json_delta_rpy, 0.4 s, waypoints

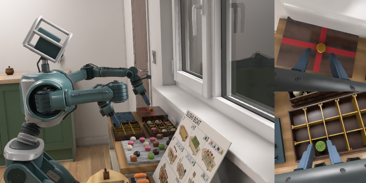R 369 62 44, 47 1 -88, 1 -100 0, 33. L 576 332 90, 42 1 -91, 1 -100 0, 46. Base. Camera 249 -1777 544, 12 98 -18, 99 -13 -5

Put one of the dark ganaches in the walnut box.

{"right": {"position": {"x": 9.5, "y": -14.9, "z": 29.7}, "grip": 0.39}, "left": {"position": {"x": -0.3, "y": -0.2, "z": 0.4}, "rotation": {"roll": 0.0, "pitch": 0.4, "yaw": 0.1}}, "base": {"forward": -0.2, "left": 0.3, "turn_left": 0.0}}
